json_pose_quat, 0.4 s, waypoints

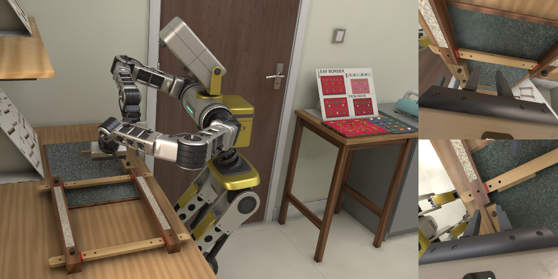R 339 36 106, 1 20 -98, 100 -10 -1, 34. L 439 130 106, 0 -50 -87, 100 1 0, 34. Base. Camera 585 1468 798, -33 -86 -39, -94 32 9
{"right": {"position": [0.339, 0.036, 0.106], "rotation": [0.069, -0.737, -0.668, -0.071], "gripper": 0.034}, "left": {"position": [0.439, 0.130, 0.106], "rotation": [0.183, 0.680, 0.686, -0.183], "gripper": 0.034}, "base": [0.000, 0.000, 0.000]}

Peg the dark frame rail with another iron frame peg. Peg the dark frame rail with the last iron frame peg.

{"right": {"position": [0.355, -0.087, 0.092], "rotation": [0.022, -0.776, -0.630, -0.025]}, "left": {"position": [0.348, 0.015, 0.095], "rotation": [0.190, 0.693, 0.666, -0.202]}}
